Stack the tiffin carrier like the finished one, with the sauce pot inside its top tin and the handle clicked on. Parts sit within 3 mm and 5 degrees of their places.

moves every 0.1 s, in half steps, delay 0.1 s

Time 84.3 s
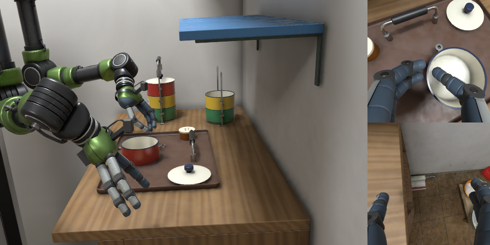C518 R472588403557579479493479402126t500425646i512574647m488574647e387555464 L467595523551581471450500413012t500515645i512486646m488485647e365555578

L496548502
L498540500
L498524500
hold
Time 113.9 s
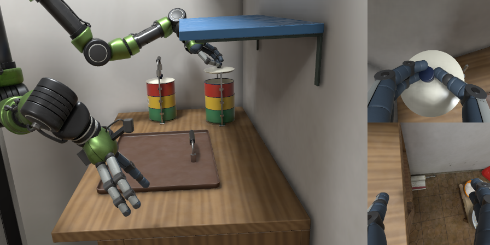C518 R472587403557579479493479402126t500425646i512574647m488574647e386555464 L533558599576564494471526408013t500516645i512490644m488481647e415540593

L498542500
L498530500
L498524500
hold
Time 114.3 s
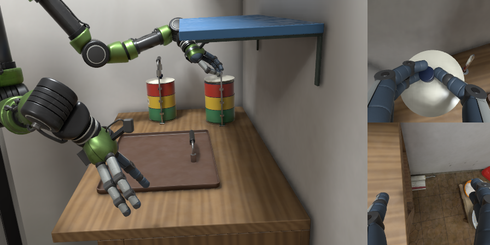C518 R472587403557579479493479402126t500425646i512574647m488574647e386555464 L533566599576564493470526408013t500516645i512490644m488481647e414541593

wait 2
Lt500494498m500510497
Lt500498499m500503499
Lt500501500i500499500m500499500
Lt500502500i500498500m500498500
Lt500503500i500496500m500497500
Lt500504500i500495500m500496500
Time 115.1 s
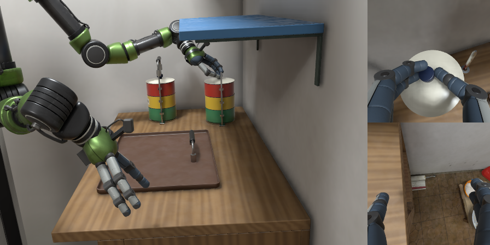C518 R472587403557579479493479402126t500425646i512574647m488574647e386555464 L533568599576564493470526408016t500517645i512489644m488479647e414541593

Lt500504500
Lt500504500i500494501m500500499
Li500493502
L498486500t500502501m500501500
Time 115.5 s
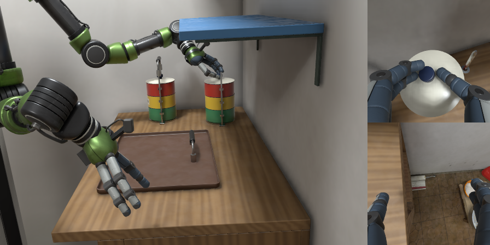C518 R472587403557579479493479402126t500425646i512574647m488574647e386555464 L533568599576564493470526408025t500522645i512484644m488476647e414541593

L496474498i500495502
L488464481506502497500
L476462458512506497500
L460470429520512496500
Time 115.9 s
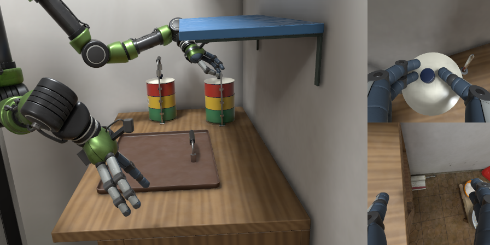C518 R472587403557579479493479402126t500425646i512574647m488574647e386555464 L532565598577564494470527408029t500524646i512478646m488476647e414541593

L450480408526516494500
L443498394532520493500
L440514391535522491500
L443528394537522491500
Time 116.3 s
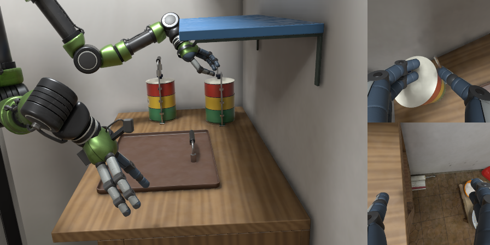C518 R472587403557579479493479402126t500425646i512574647m488574647e386555464 L525561584578562496464540416030t500524646i512478646m488476647e407545586

L445540400537524491500
L450548406538524493500
L452552410538524493500
L454556412537524491500
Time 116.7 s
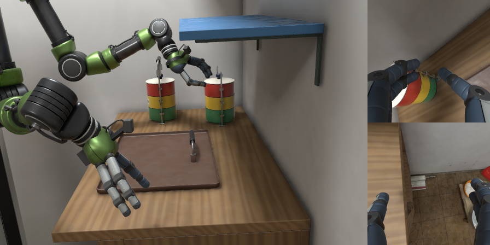C518 R472588403557579479493479402126t500425646i512574647m488574647e386555464 L516567566581559499456559433030t500524646i512478646m488476647e396550578

L454556412537524491500
L452558412537524491500
L452556410538522493500
L448556406538522493500
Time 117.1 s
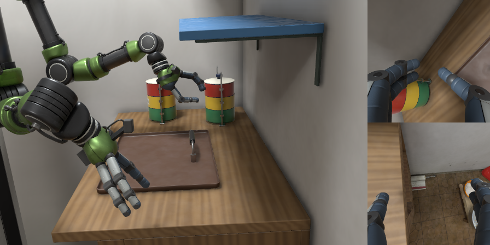C518 R472588403557579479493479402126t500425646i512574647m488574647e386555464 L509577551584555500451575455030t500524646i512478646m488476647e387553574

L443554402537522491500
L439552401535522491500
L435550401533522491500
L438542409528518494500
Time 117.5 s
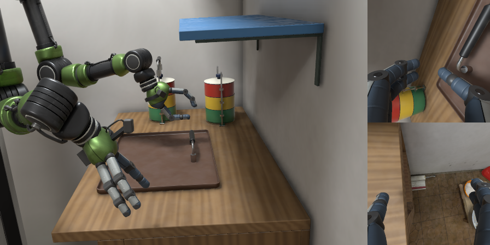C518 R472588403557579479493479402126t500425646i512574647m488574647e386555464 L500587534586550501451585479030t500524646i512478646m488476647e381554571

L443536423524514496500
L457528441516510497500
L470522458510508497500
L484514477
